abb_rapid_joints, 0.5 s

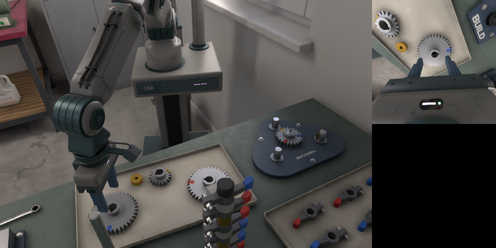R joints -1 55 -23 66 21 62 -102, 700 -125 73, 1 0 -100, 98 -19 1, 58. Torso joints 486. Camera 1106 62 584, -78 0 -62, 5 100 -6
MoveAbsJ [-0.8,54.8,-22.8,66.5,21.0,61.9,-102.1], vmax, fine, tool0;
g_MoveTo 57.6;
Set_torso [486.3];

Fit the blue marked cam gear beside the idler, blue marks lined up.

MoveAbsJ [-0.6,56.9,-22.1,66.4,21.3,59.9,-102.1], vmax, fine, tool0;
